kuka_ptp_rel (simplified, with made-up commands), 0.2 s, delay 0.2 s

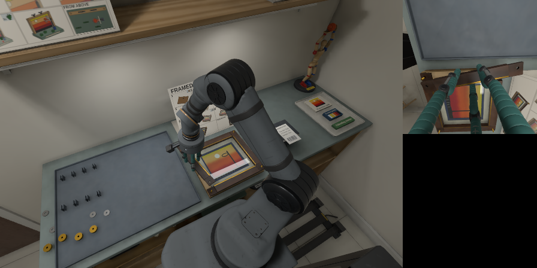R joints 75 -95 42 111 -8 31 61, 436 -25 77, 1 1 -100, 74 67 1, 48. Torso joints 755. Base. Head -26 50. Camera 9 135 825, 58 -28 -77, -43 -90 0

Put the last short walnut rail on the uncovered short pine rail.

PTP_REL {A1 1.24, A2 -0.93, A3 -0.15, A4 1.24, A5 -0.41, A6 -1.56, A7 2.78}
GRIP(38.5)
